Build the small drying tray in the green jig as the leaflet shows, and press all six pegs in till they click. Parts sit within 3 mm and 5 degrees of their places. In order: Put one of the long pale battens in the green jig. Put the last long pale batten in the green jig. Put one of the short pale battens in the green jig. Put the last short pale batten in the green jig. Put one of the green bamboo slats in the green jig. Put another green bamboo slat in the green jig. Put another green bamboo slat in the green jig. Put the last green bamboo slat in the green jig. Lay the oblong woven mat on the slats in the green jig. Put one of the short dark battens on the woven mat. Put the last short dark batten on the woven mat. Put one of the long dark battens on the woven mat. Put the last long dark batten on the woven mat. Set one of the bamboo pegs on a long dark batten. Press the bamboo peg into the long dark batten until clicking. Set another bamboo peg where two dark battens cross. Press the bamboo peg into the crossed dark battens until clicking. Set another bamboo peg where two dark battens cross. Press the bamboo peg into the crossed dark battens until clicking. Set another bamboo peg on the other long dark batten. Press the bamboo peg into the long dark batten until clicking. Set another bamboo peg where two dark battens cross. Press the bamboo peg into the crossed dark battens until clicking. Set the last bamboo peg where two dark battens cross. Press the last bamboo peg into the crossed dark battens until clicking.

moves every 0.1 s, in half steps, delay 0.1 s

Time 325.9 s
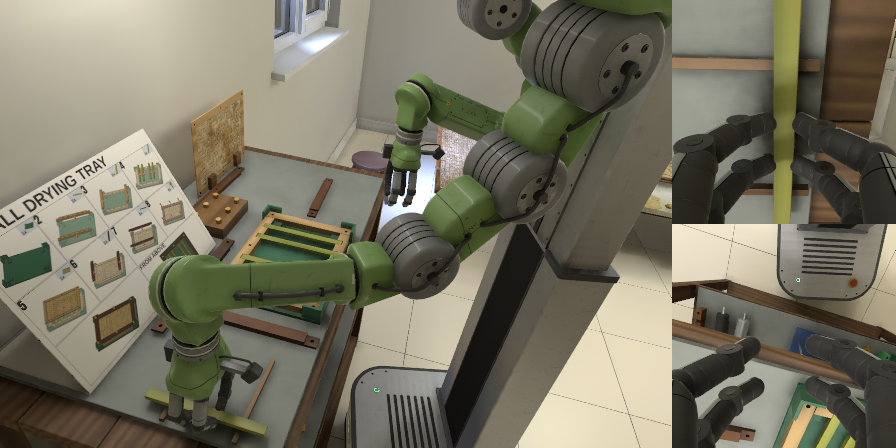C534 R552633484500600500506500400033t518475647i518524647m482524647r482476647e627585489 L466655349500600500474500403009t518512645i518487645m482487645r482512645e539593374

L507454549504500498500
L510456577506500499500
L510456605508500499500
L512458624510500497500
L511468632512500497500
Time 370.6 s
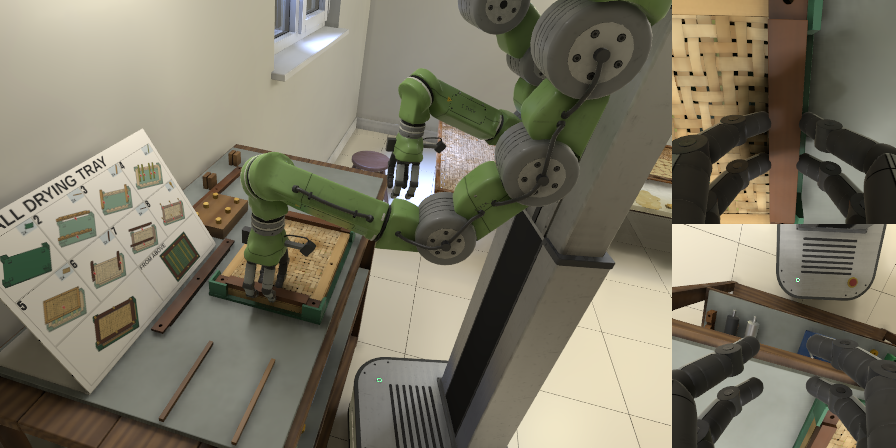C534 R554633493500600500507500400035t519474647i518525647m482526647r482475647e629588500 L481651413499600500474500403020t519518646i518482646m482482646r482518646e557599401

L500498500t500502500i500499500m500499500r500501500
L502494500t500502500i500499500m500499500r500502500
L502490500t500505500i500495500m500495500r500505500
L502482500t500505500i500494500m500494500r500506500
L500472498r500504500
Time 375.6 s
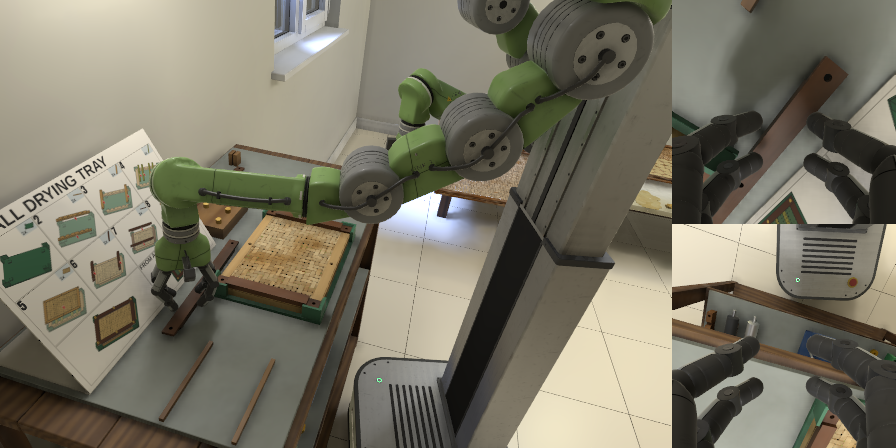C534 R554633493500600500507500400035t519474647i518525647m482526647r482475646e629588500 L443652405496600501404497473033t519524647i518476647m482475647r482524647e522580400

L503498506496562498500
L503498506498560498500
L503498506498552498500
L505496509498536498500
L505498513500522498500
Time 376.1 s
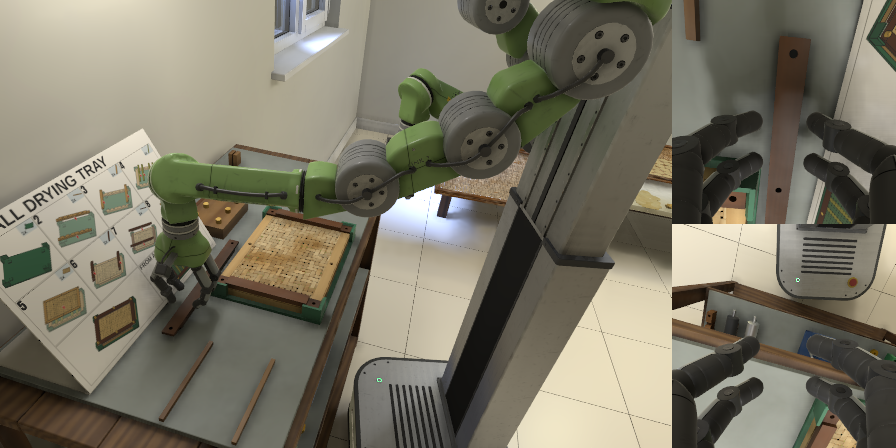C534 R554633493500600500507500400035t519474647i518525647m482526647r482475647e629588500 L444651406499600500402499520033t519524647i518476647m482475647r482524647e521578401

L505502513500512500500
L503504510
L503502506500500500500
hold
hold
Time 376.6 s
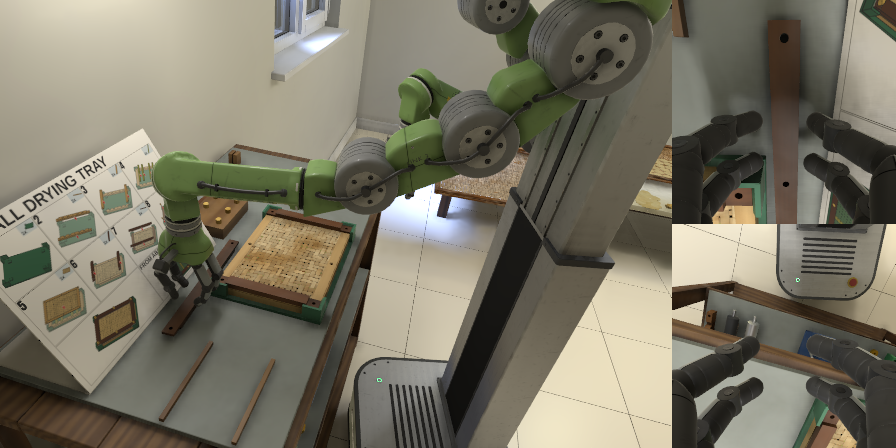C534 R554633493500600500507500400035t519474647i518525647m482526647r482475646e629588500 L444652409499600500403499525033t519524647i518476647m482475647r482524647e521578402

hold
L502500500500496500500
L502500500500494500500
L502506500500494500500
L502514500
L502522500
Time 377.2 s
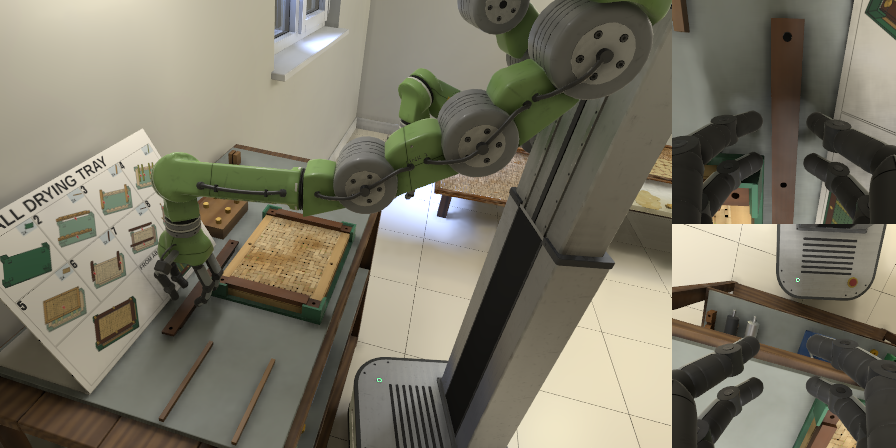C534 R554633493500600500507500400035t519474647i518525647m482526647r482475646e629588500 L444654409500600500402500522033t519524647i518476647m482475647r482524647e520577402

L500524500500500500500t500497500i500503500m500503500r500497500
L502520500t500495500i500505500m500505500r500495500
L502512498t500495500
Lt500495500i500505500m500505500r500495500
L502502498t500495500i500505500m500505500r500495500
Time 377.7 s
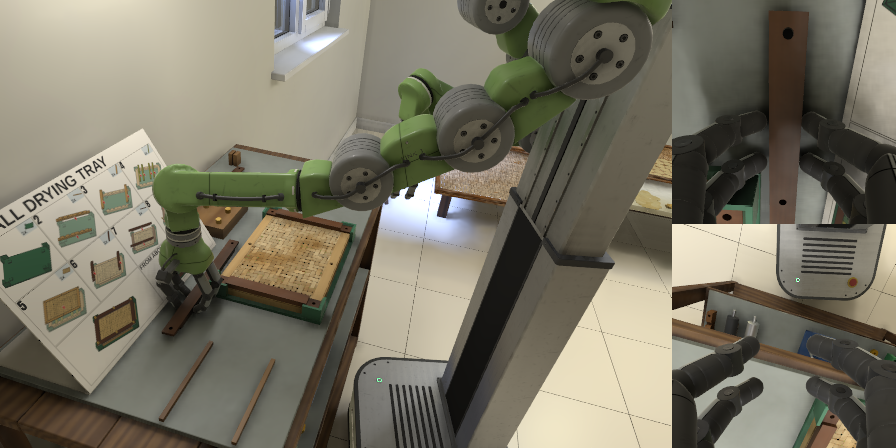C534 R554633493500600500507500400035t519474647i518525647m482526647r482475646e629588500 L444658409500600500402500522024t519519647i518479647m482479647r482520647e519576402

Li500505500m500505500r500495500
Lt500494498i500509497m500509497r500492497
Lt500482492i500526488m500526488r500475488
Lt500474486i500538478m500538478r500464479
L500494500t500479489i500532484m500531484r500471485
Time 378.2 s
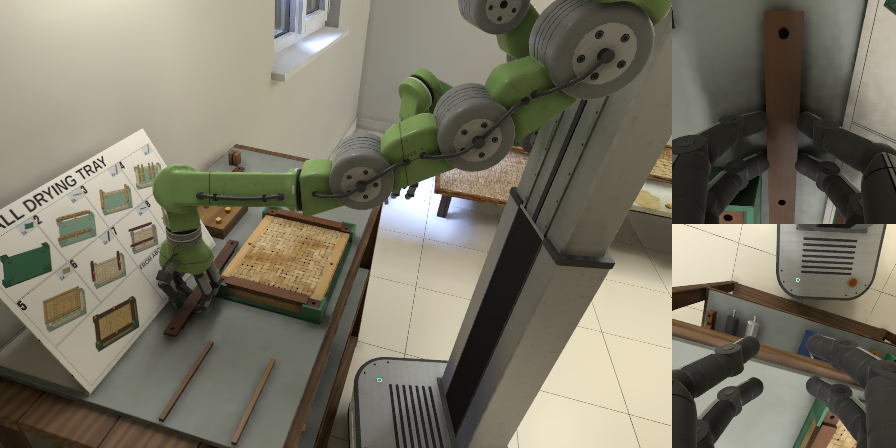C534 R554633493500600500507500400035t519474647i518525647m482526647r482475647e629588500 L444658409500600500402500522018t519515646i518482646m482482646r482516646e519576402

L502484500t500481491i500530486m500529486r500473487
L504468500t500478489i500533483m500532483r500469484
L506454499i500534482m500534482r500468483
L508432501t500477488
L512416501
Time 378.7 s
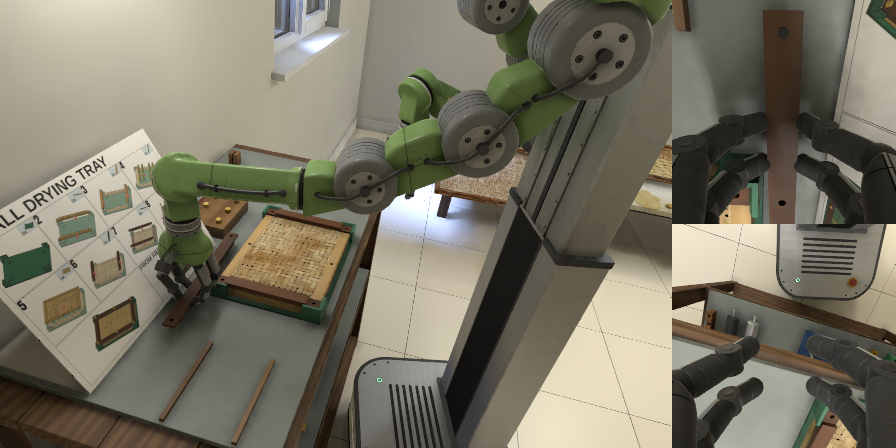C534 R554633493500600500507500400035t519474647i518525647m482526647r482475647e629588500 L445649409499600500402499522018t519515646i518482646m482482646r482516646e522578402

L528412503
L546422505500498498500
L567450509
L585480513500496498500
L601510516
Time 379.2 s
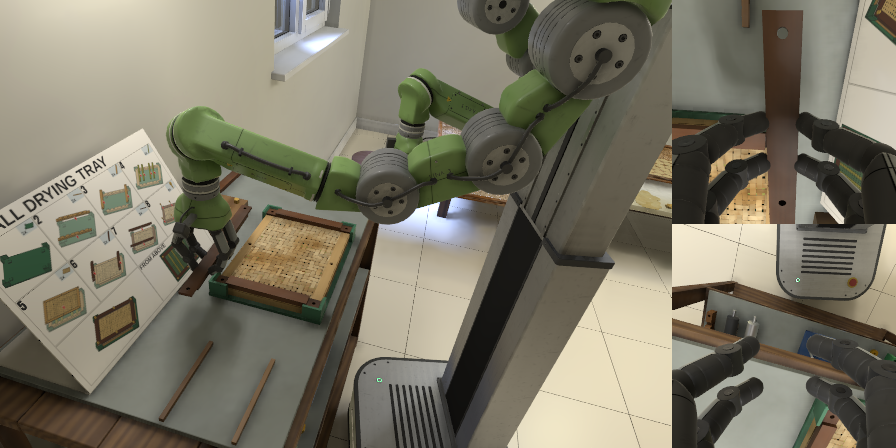C534 R554633493500600500507500400035t519474647i518525647m482526647r482475646e629588500 L458633411499600500402499520017t519515646i518482646m482482646r482516646e534584402

L608526523
L615530532
L619528536500502498500
L625528539500506498500
L629530537500508498500e608536489
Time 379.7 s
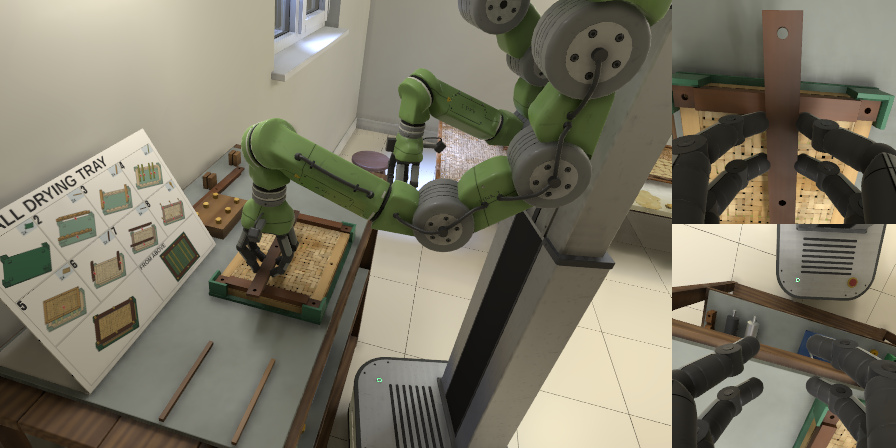C534 R554633493500600500507500400035t519474647i518525647m482526647r482475647e629588500 L487640419499600500402499521017t519515646i518482646m482482646r482516646e561595402

L621532532500506498500
L608532527500506498500
L577526518
L541520508
L518512504
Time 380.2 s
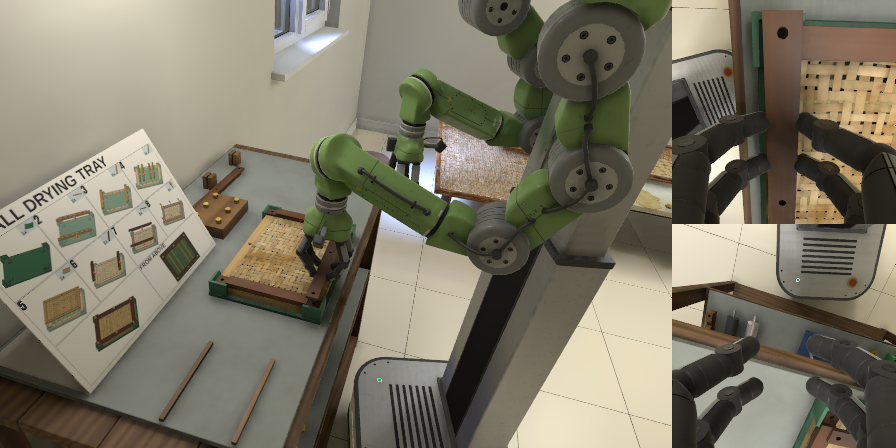C534 R555633493499600500507500400035t519474647i518525647m482526647r482475647e629589500 L510646425499600500403499525017t519515646i518482646m482482646r482516646e580600398

hold
hold
L500500500500500498500
hold
hold
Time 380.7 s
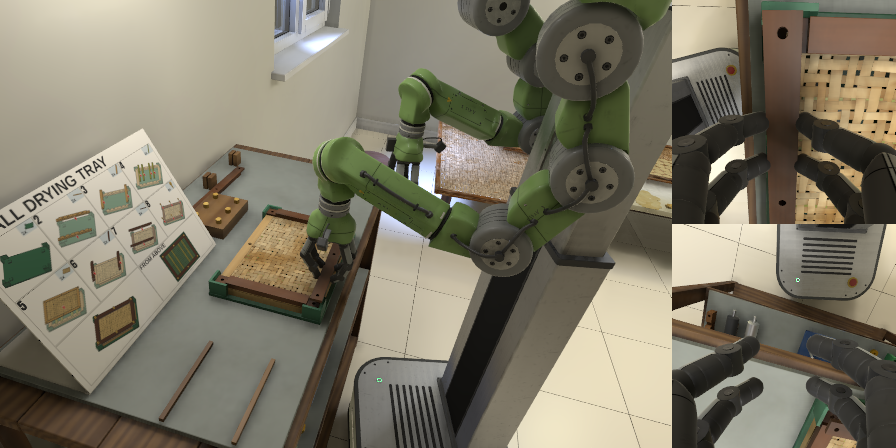C534 R554633493500600500507500400035t519474647i518525647m482526647r482475647e629589500 L511647426500600500403500525017t519515646i518482646m482482646r482516646e580600398

hold
hold
L498500500
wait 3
L498500500502502500500
L498504500502504500500
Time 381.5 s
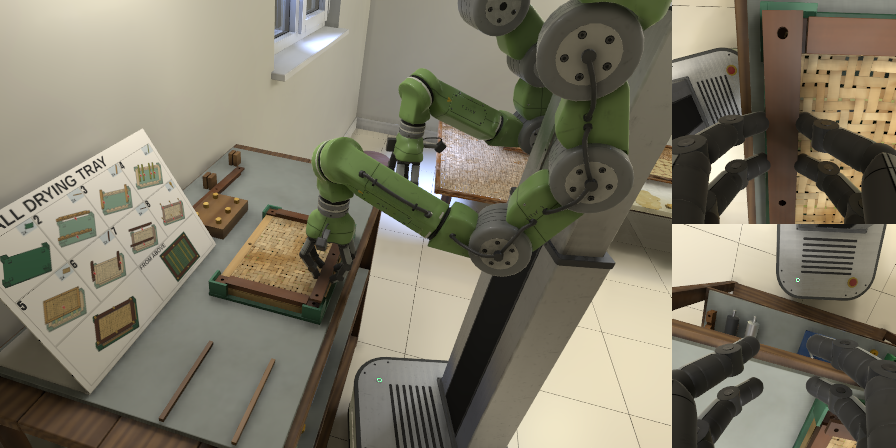C534 R554633493500600500507500400035t519474647i518525647m482526647r482475647e629589500 L510647426500600500403500526017t519515646i518482646m482482646r482516646e580600398

L498508500
L500514500500502500500
L500516500
L502516500t500480490i500531485m500530485r500471485
L502510500t500484493i500525489m500525489r500477489
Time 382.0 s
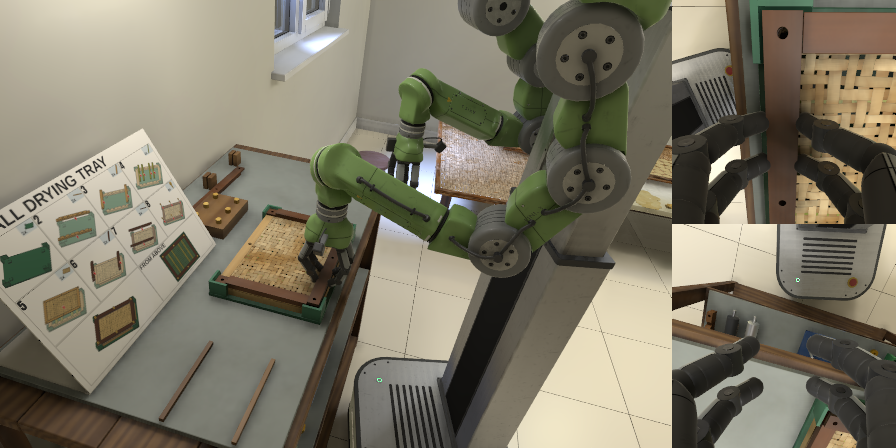C534 R554633493500600500507500400035t519474647i518525647m482526647r482475646e629589500 L510651426500600500404500527018t519515646i518482646m482482646r482516646e580601398

Lt500488495i500521492m500520492r500481492
L502502498t500490496i500518494m500517494r500484494
Lt500491497i500515495m500515495r500486495
Lt500492497i500514495m500514495r500488495
Lt500494498i500511497m500510497r500491497
R498500500t500501500i500498500m500499500r500501500 Lt500496499i500508498m500508498r500493498
R486500503502500502500i500499500 L500500498t500498499i500503499m500503499r500497499
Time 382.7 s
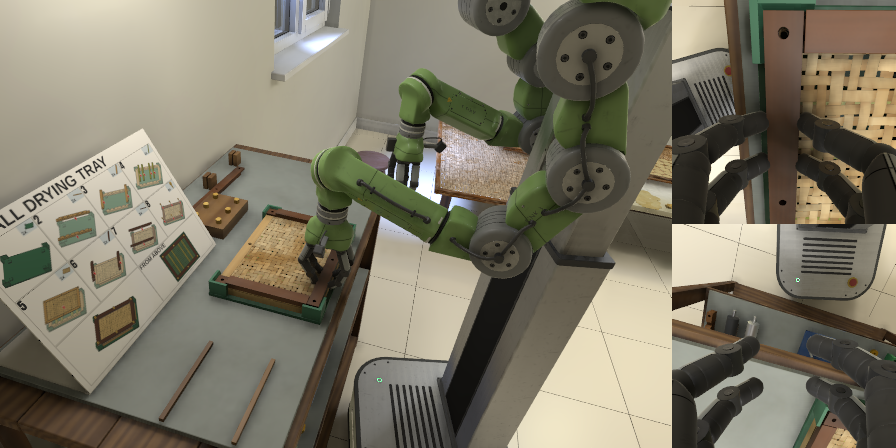C534 R554633493500600500507500400035t519474647i518525647m482526647r482475647e629589500 L510651426500600501404500527019t519516646i518481646m482482646r482517646e581601398

R465502505506502503500 Lt500500499i500499500m500499500r500499500
R433504511509506507500 L500500500t500501500r500501500
R404504518511510511500 Lt500501500i500498500m500498500r500501500
R387500527511526513500 L500496500t500502500i500498500m500498500r500502500
R380498530509542513500 L500492498t500506500i500494500m500494500r500506500
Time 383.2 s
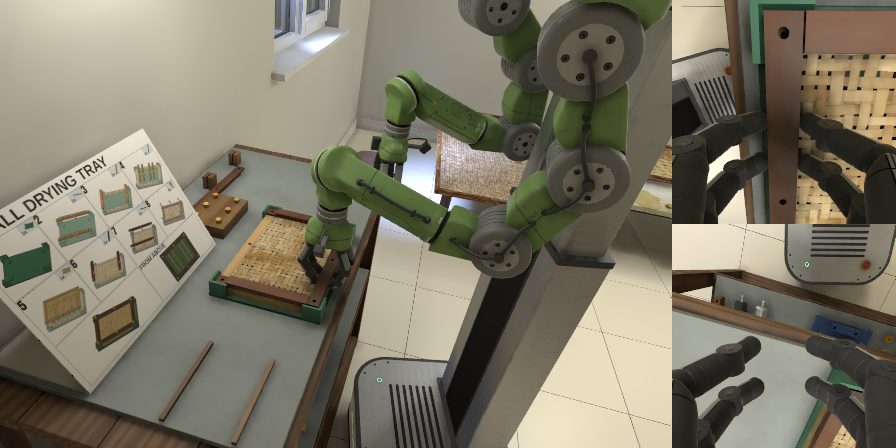C534 R538634496494600506501506400033t519475647i518524647m482525646r482476646e612597498 L510651426500600500404500527023t519519646i518479647m482480647r482519646e580601398

R382494534507552515500 L500484500t500506500i500495500m500495500r500506500
R388492535503554514500 L502478500t500505500i500497500
R392488537501552514500 L502468500
R392486539499550512500 L504464498
R389482541497552512500 L511464491500492500500
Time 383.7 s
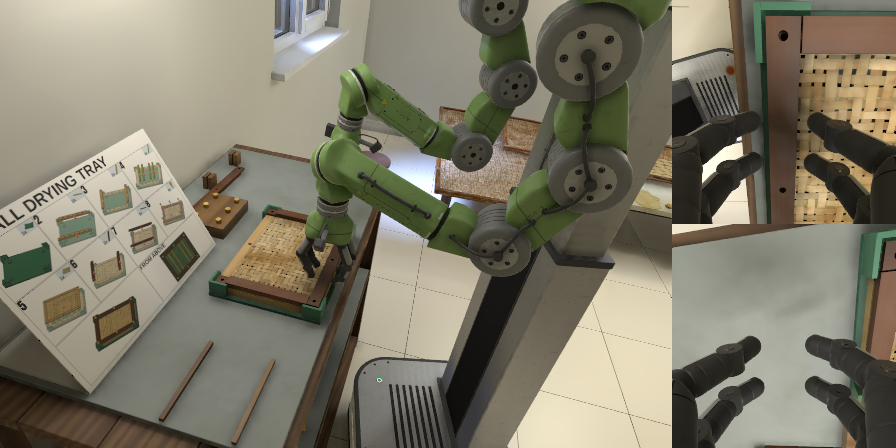C534 R508632505488598514456507410033t519475647i518524647m482525646r482476646e583602496 L510646426500600501404500527035t519525646i518475647m482475647r482525647e580599398

R389482545497552510500 L522470482500482498500
R387478547495552510500 L535476473500464498500
R391476547493550509500 L541484470500446500500
R397474548491550507500 L546490466500434500500
R403474549489550505500 L548494467498432500500
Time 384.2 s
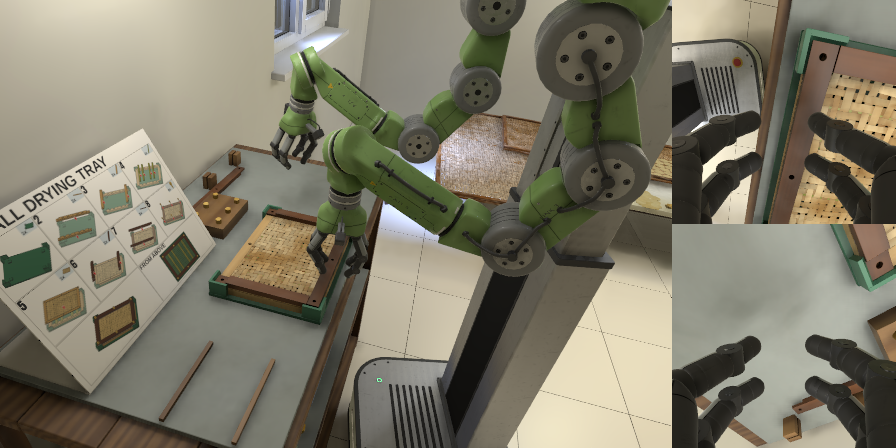C534 R478627517488598514421499439033t519475647i518524647m482525646r482476646e552598500 L517639420500600501400500497035t519525646i518475647m482475647r482525647e588599395

R409472549490550503500 L550498467498430498500
R414472552490550503500 L549500469500430498500
R421470550488552501500 L549500469500430498500
R427470549488552501500 L553500469498432498500
R435468550488554499500 L558496468498432498500
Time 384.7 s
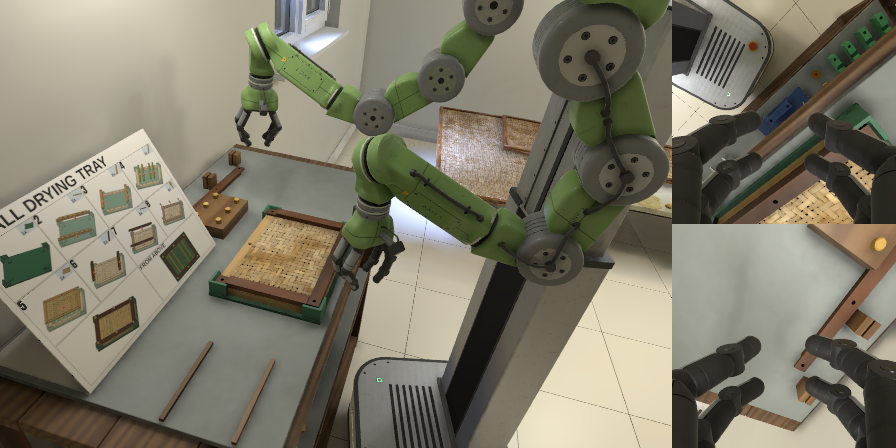C534 R455620530494599508402495481033t519475647i518524647m482525646r482476646e527584509 L529639412500600501421500439035t519525646i518475647m482475647r482525647e602599392

R441468550488556499500 L562494466500430500500
R449470545490552497500 L564488464500430500500
R458474538492544497500 L568486463500432500500e572472499
R473482527494528497500 L566482464498438498500e572462505
R486490517496514500500 L561482468500448498500e565462513
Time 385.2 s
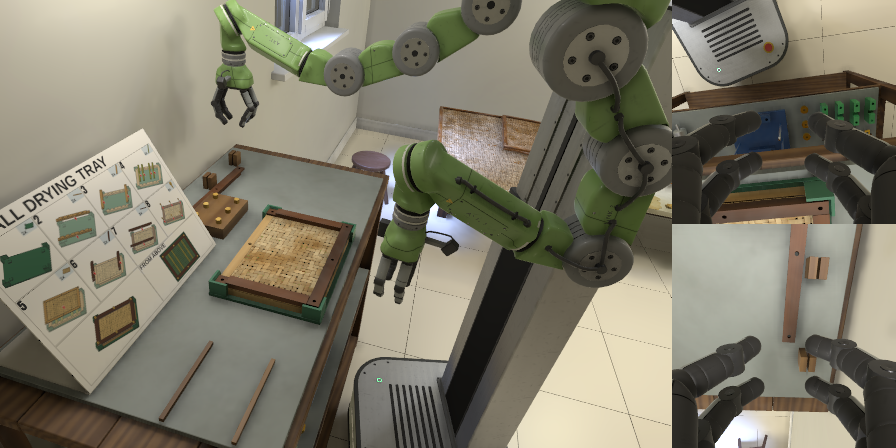C534 R441613541500600501403500525033t519475647i518524647m482525646r482476646e513564518 L545636403499600501471501404035t519525646i518475647m482475647r482525647e621593391

R495498506 L547486475500466500500
R500500500500502502500 L534492481500482500500
L519496490498492500500
hold
hold
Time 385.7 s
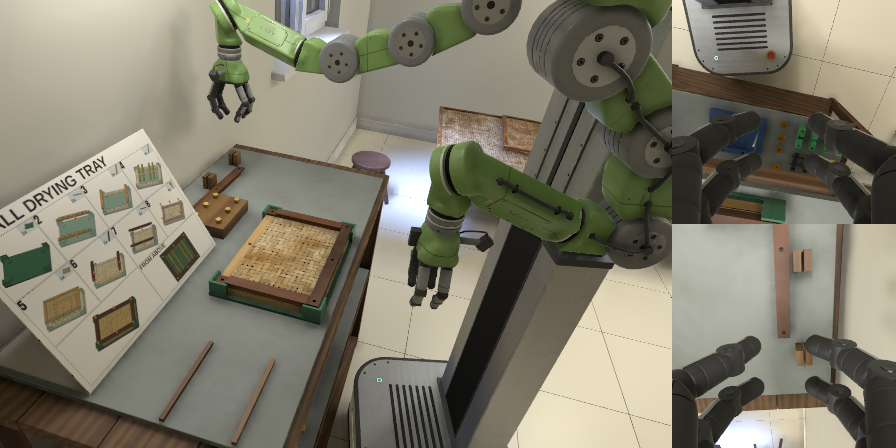C534 R440613543500600500404500529033t519475647i518524647m482525646r482476646e512563519 L554633399499600500493500400035t519525646i518475647m482475647r482525647e630589394

hold
hold
hold
R504496498 L504500496
hold
hold
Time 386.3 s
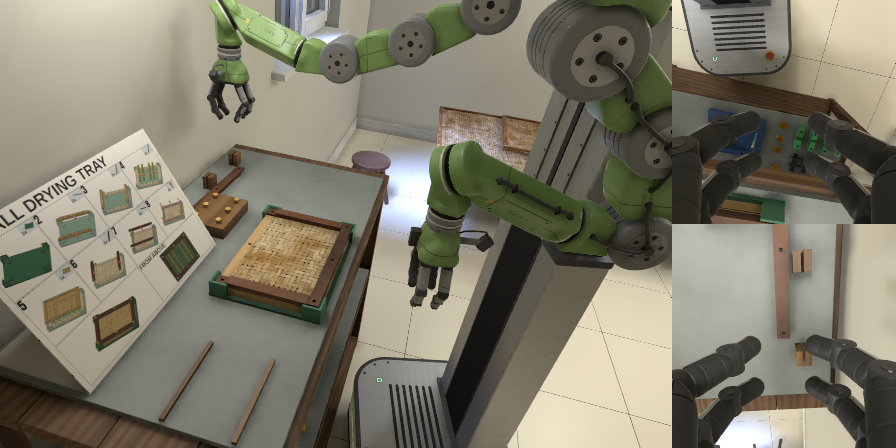C534 R440612543500600500404500529033t519475647i518524647m482525646r482476646e512563519 L555633399500600500493500400035t519525646i518475647m482475647r482525647e630589394

hold
R502500498 L502504500
R502510498e498506500 L502514500e498514502
R502524498e498522500 L502526498e498528504
R502540498e498536500 L502540498e500538504
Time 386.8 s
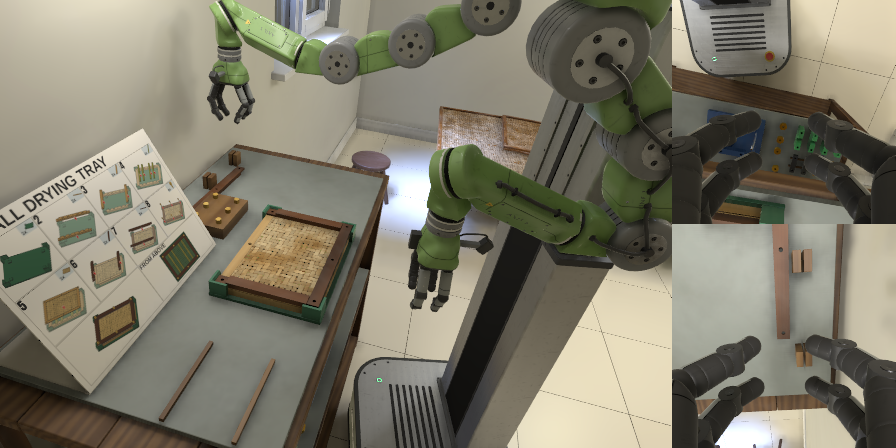C534 R440615543500600500404500529033t519475647i518524647m482525646r482476646e512565519 L554636399500600500493500400035t519525646i518475647m482475647r482525647e630591394

R502550498e500542500 L504552500e502542500
R502546498e500542500 L502548500e500542500
R504540498e500542500 L502542498e498542502
R502538498e498540500 L502540498e498542502
R502536498e498538500 L502538500e498540502
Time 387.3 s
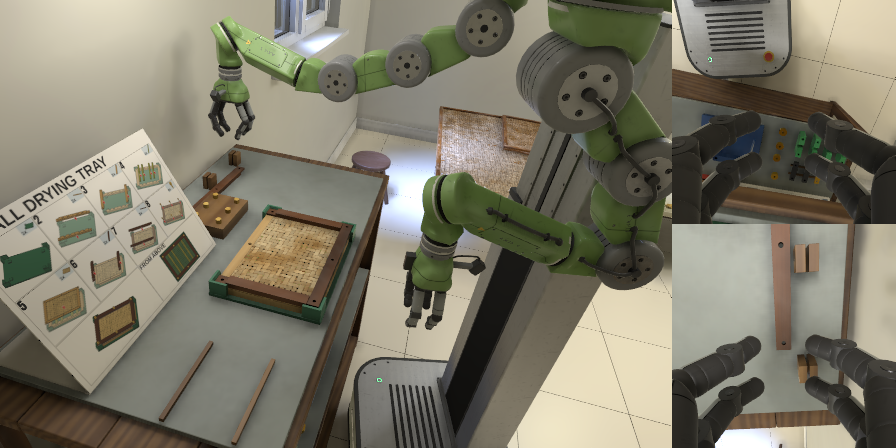C534 R440627543500600500404500529033t519475647i518524647m482525646r482476646e512576519 L555648399500600500493500400035t519525646i518475647m482475647r482525647e630602394

R502536498e498538500 L502538500e498540502
R502534498e498536500 L502536500e498540502
R504538498e498536500 L502538498e498540502
R502532500e498534500 L502534498e498536502
R502534500e498536500 L502536498e498536502
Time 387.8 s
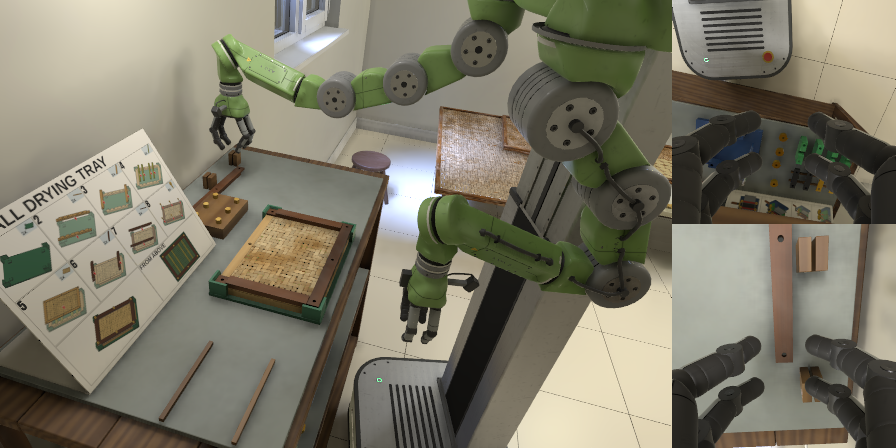C534 R440637543500600500404500529033t519475647i518524647m482525646r482476646e512586519 L555658399500600500493500400035t519525646i518475647m482475647r482525647e630612394

R502534500e498536500 L502538500e498538502
R502536498e498536500 L502538500e498538502
R502532498e498536500 L502532500e498538502
R502522498e496532500 L502524498e496536502
Re496520502
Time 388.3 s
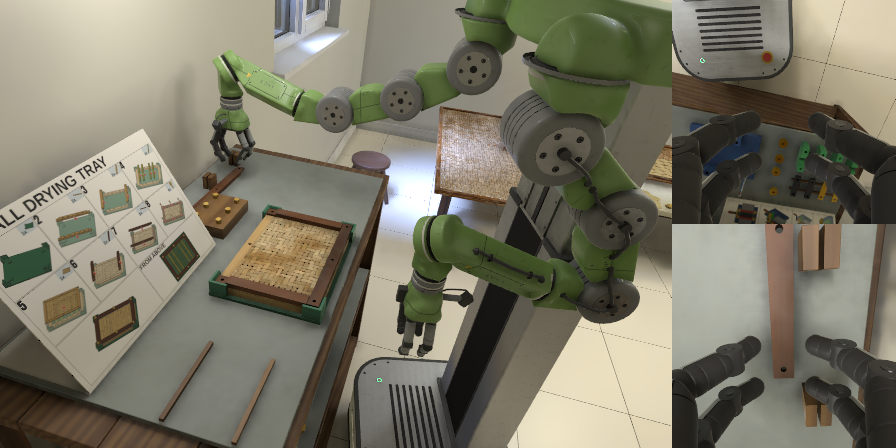C534 R440646543500600500404500529033t519475647i518524647m482525646r482476646e512596519 L555667399500600500493500400035t519525646i518475647m482475647r482525647e630622394

hold
hold
hold
hold
R501500492
R500502484 L502500500
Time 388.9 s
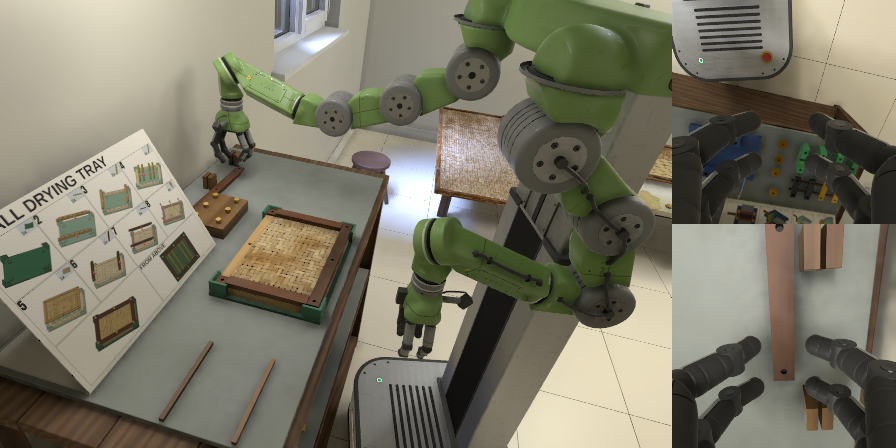C534 R440646543500600500404500529033t519475647i518524647m482525646r482476646e512597519 L555667399500600500493500400035t519525646i518475647m482475647r482525647e630623394

R495514471
R492524463
R493526467
R496520478
R501512490
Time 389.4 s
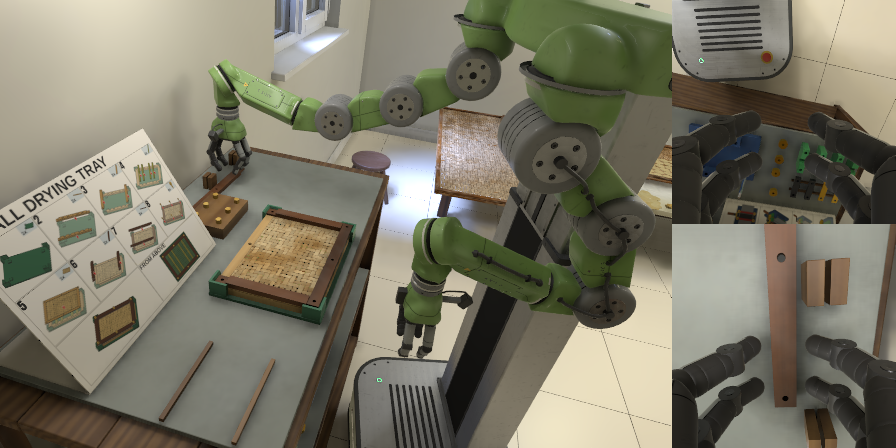C534 R438651536500600500404500529033t519475647i518524647m482525646r482476646e512598515 L555667399500600500493500400035t519525646i518475647m482475647r482525647e630623394

hold
R502498500500500500500
hold
hold
R502502500
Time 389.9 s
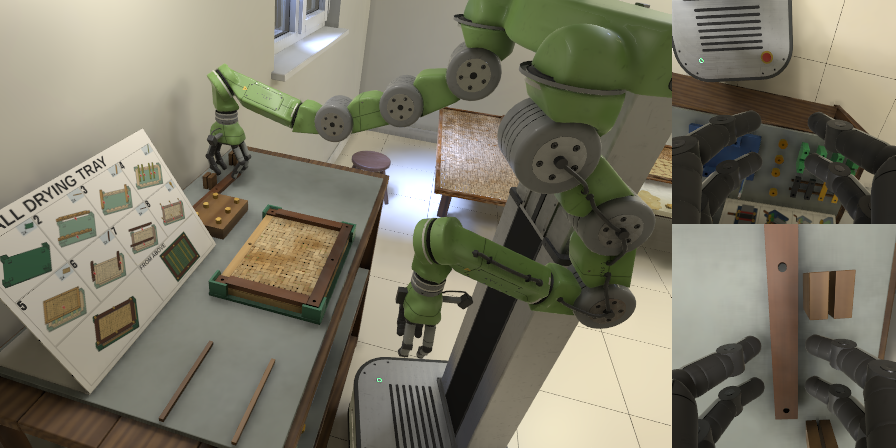C534 R438652535500600500404500529033t519475647i518524647m482525646r482476646e512598515 L555667399500600500493500400035t519525646i518475647m482475647r482525647e630623394

R504508500
R504520500
R502526500t500503500i500497500m500498500r500502500
R502522500t500505500i500494500m500495500r500505500
R502514500t500505500
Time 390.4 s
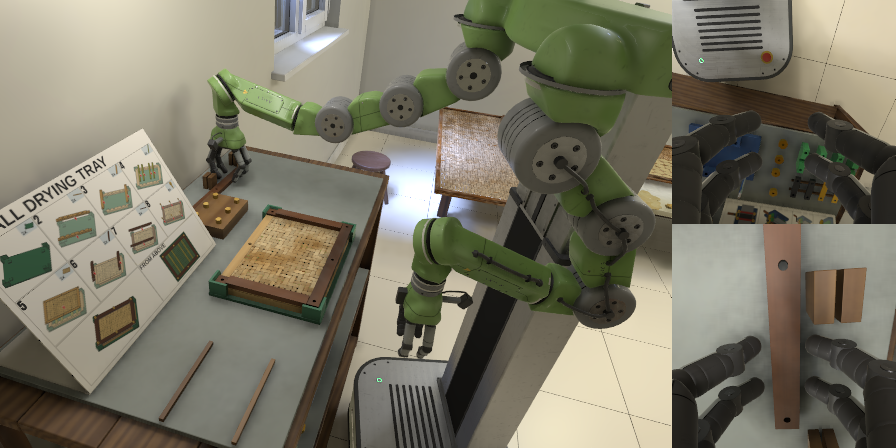C534 R438656535500600500404500529030t519477647i518523647m482524646r482476646e512599515 L555667399500600500493500400035t519525646i518475647m482475647r482525647e630623394

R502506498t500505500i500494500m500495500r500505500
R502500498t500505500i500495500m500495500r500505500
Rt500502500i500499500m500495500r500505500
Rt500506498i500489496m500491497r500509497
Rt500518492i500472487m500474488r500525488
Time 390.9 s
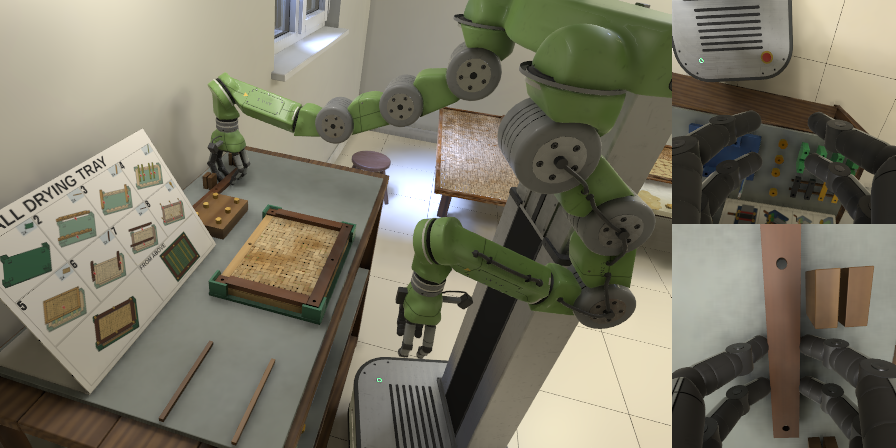C534 R438657535500600500404500529022t519482647i518519647m482519647r482482647e512599515 L555667399500600500493500400035t519525646i518475647m482475647r482525647e630623394

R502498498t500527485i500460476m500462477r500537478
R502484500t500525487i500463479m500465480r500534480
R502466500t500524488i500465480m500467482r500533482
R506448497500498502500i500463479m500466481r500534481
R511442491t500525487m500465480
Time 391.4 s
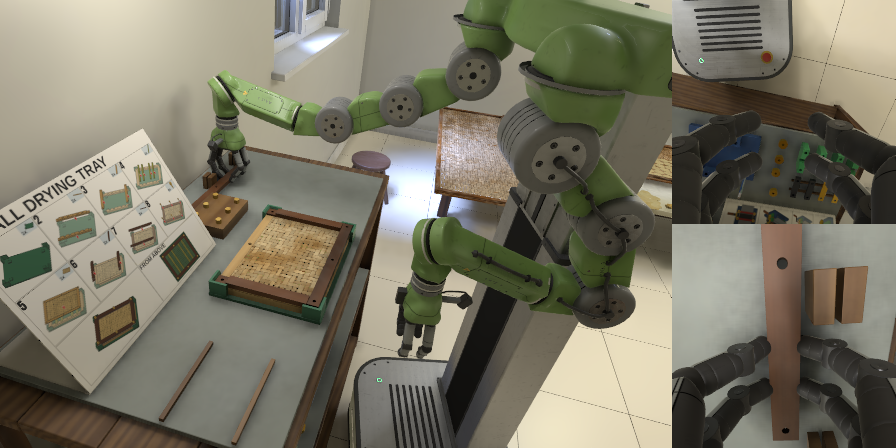C534 R438654535500600500404500529016t519484646i518517646m482517646r482484646e512599515 L555667399500600500493500400035t519525646i518475647m482475647r482525647e630623394

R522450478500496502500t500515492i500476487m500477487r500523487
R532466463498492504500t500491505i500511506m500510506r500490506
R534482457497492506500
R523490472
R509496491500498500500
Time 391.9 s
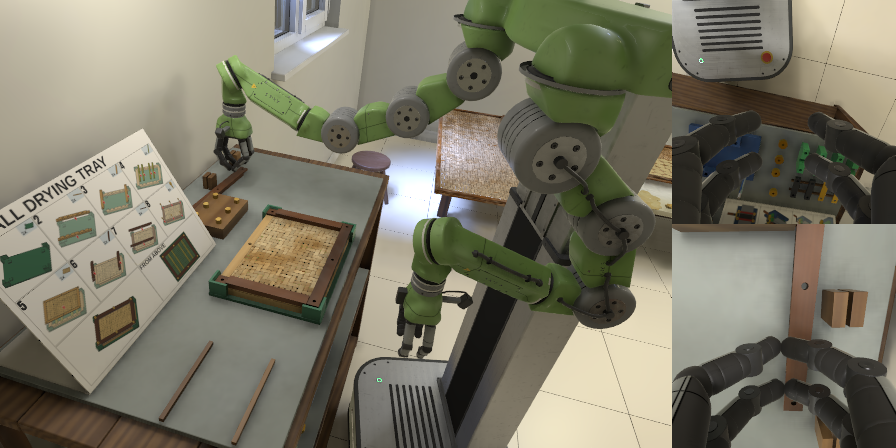C534 R444644528495600499403496524008t519487646i518511646m482512646r482488646e518607511 L555667399500600500493500400035t519525646i518475647m482475647r482525647e630623394

hold
R502498500500500500500
R502494504500502500500t500495500i500506500m500506500r500494500
R501488512500504498500t500491500i500510500m500510500r500490500
R500486518500510496500
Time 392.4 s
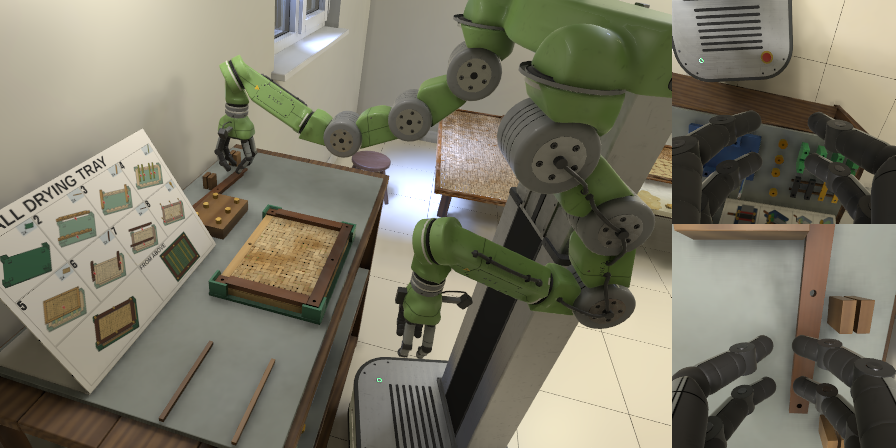C534 R444644529496600499403496524018t519482647i518516647m482517647r482483647e517606512 L555667399500600500493500400035t519525646i518475647m482475647r482525647e630623394

R502494520501514494500
R498508518501512494500i500503500
R490522515500508496500
R485532513
R481536512
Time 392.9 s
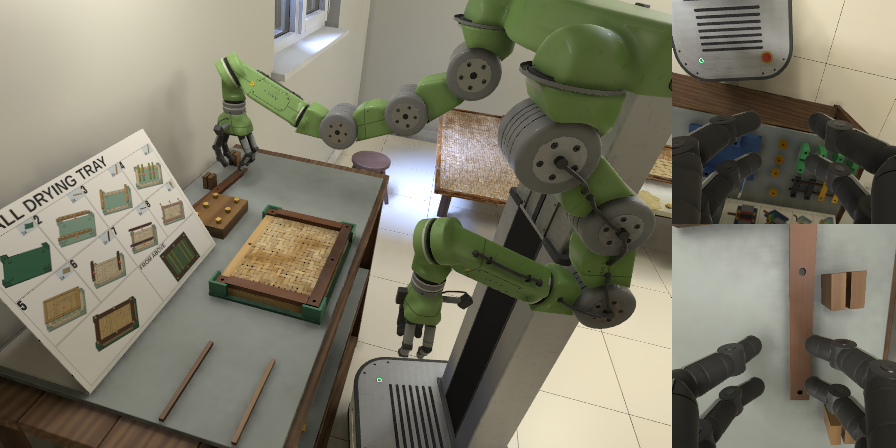C534 R442646533500600499406500533032t519476647i518524647m482524647r482476647e514602514 L555667399500600500493500400035t519525646i518475647m482475647r482525647e630623394

R485532509
R491520505
R498510502
hold
hold
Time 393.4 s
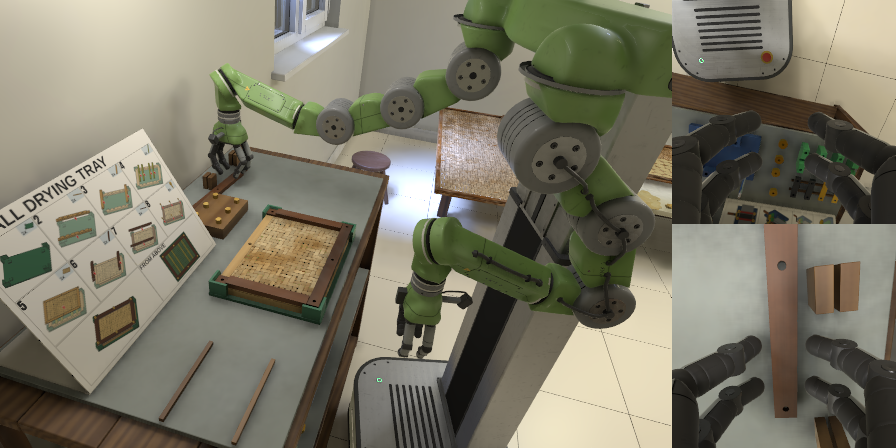C534 R439652535500600499406500533033t519476647i518524647m482524647r482476647e513600515 L555667399500600500493500400035t519525646i518475647m482475647r482525647e630623394

R502500498
R502504498502500500500
R504508496
R504518496
R502526498t500504500i500497500m500497500r500503500
